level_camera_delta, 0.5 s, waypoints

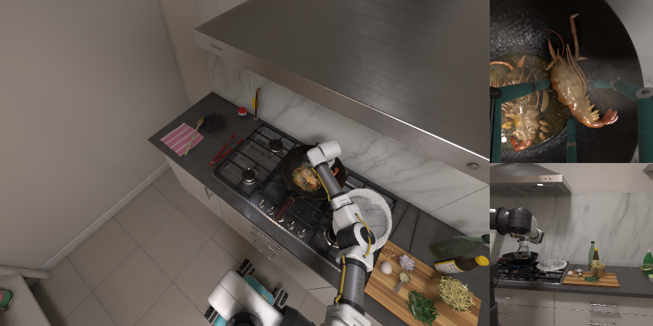R 419 996 596, 21 95 24, 97 -17 -20, 82, tips 0 -47 200, 41 23 200, -41 24 200. Base. Camera 1074, 0 84 54, 100 0 0

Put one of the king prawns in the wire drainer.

R501512501500500500500t500500500i500500500m500500500 B500500500
